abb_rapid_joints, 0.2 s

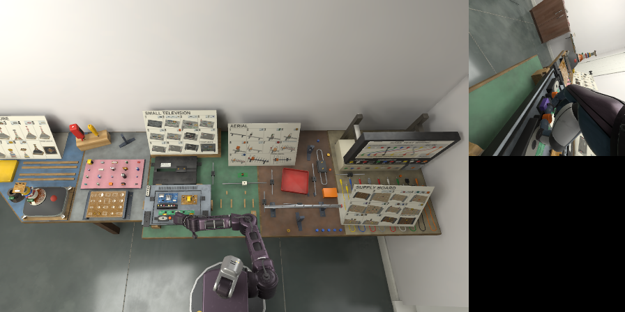R joints 62 -4 -93 87 31 -52 5, 424 249 847, 47 1 -88, 0 100 1, 4, tips 14 26 90, 15 48 91, 6 37 56, -9 35 49, -19 34 45. Torso joints 665. Base. Camera 17 -20 2472, 43 -2 -90, -1 -100 1
MoveAbsJ [62.3,-4.4,-93.3,87.2,31.3,-52.3,5.1], vmax, fine, tool0;
g_MoveTo 3.8;
Set_thumb [14.5,26.1,90.1];
Set_index [15.4,48.2,91.1];
Set_middle [5.5,36.8,55.8];
Set_ring [-8.7,34.8,49.4];
Set_little [-18.5,34.0,44.9];
Set_torso [665.0];
Set_base [0.0,0.0,0.0];

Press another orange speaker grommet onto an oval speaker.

MoveAbsJ [60.3,-4.4,-92.0,86.3,30.6,-52.5,3.1], vmax, fine, tool0;
g_MoveTo 0.0;
Set_thumb [16.5,30.1,89.1];
Set_index [16.3,43.9,89.5];
Set_middle [5.5,36.8,54.8];
Set_ring [-8.7,34.9,49.2];
Set_little [-18.3,34.0,44.8];
